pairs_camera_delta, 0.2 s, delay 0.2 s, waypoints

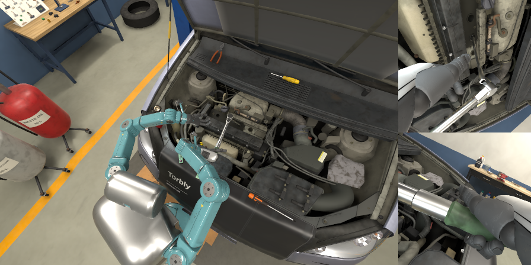R 99 142 1047, 44 27 86, 81 29 -51, 0, tips 66 95 79, 21 32 70, 5 33 60. L 61 -84 1061, 94 -11 -32, -34 -38 -86, 0, tips 64 -96 80, 23 -80 105, 5 -84 111. Base. Camera 2006, -7 -48 -88

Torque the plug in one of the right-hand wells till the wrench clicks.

R: position x=-1 y=+2 z=+1 rotation rx=+1.2 ry=+0.3 rz=-0.3 thumb thumb_x=-1 thumb_y=+0 thumb_z=+2 index index_x=+1 index_y=+3 index_z=-7 middle middle_x=+0 middle_y=+6 middle_z=-5 | L: position x=+0 y=+0 z=+0 thumb thumb_x=+0 thumb_y=+0 thumb_z=+0 index index_x=+0 index_y=+0 index_z=+0 middle middle_x=+0 middle_y=+0 middle_z=+0 | base forward=+0 left=+0 turn_left=+0.0
